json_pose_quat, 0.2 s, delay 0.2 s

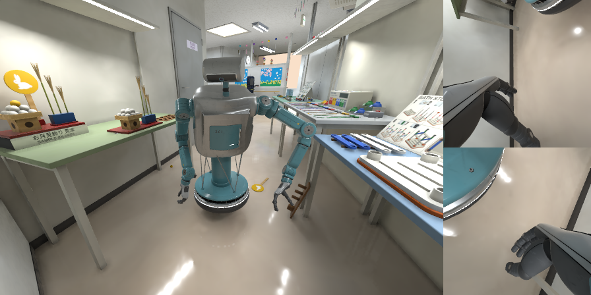R 153 -334 269, -40 -57 -72, 80 16 -57, 24, tips 15 27 124, 21 66 125, 4 66 126. L 444 312 344, 60 11 -79, -19 98 0, 96, tips 15 12 123, 21 -106 124, 4 -106 125. Base. Camera 1147 -177 1036, -92 15 -37, 16 99 -1
{"right": {"position": [0.153, -0.334, 0.269], "rotation": [0.002, -0.527, -0.763, 0.374], "gripper": 0.024, "thumb": [0.015, 0.027, 0.124], "index": [0.021, 0.066, 0.125], "middle": [0.004, 0.066, 0.126]}, "left": {"position": [0.444, 0.312, 0.344], "rotation": [0.323, -0.090, 0.942, 0.029], "gripper": 0.096, "thumb": [0.015, 0.012, 0.123], "index": [0.021, -0.106, 0.124], "middle": [0.004, -0.106, 0.125]}, "base": [0.000, 0.000, 0.000]}

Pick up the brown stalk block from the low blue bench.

{"left": {"thumb": [0.015, 0.011, 0.124], "index": [0.021, -0.105, 0.125], "middle": [0.004, -0.106, 0.126]}, "base": [0.014, -0.016, 0.246]}
